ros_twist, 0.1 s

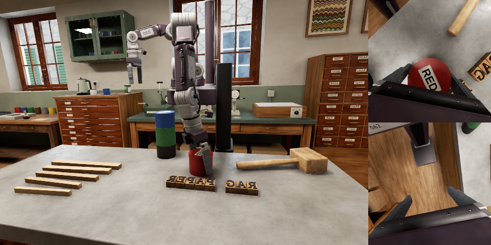R 405 18 345, 0 0 -100, 0 100 0, 110. L -71 488 30, -17 -11 -98, -54 84 0, 110. Camera -156 1148 339, 22 -95 -21, -98 -21 -3

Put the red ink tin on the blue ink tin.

right_twist: {linear: {x: 0.000, y: 0.000, z: 0.000}, angular: {x: 0.00, y: 0.00, z: 0.00}}
right_gripper: {position: 0.110}
left_twist: {linear: {x: 0.003, y: 0.002, z: 0.003}, angular: {x: 0.00, y: 0.00, z: 0.00}}
left_gripper: {position: 0.072}
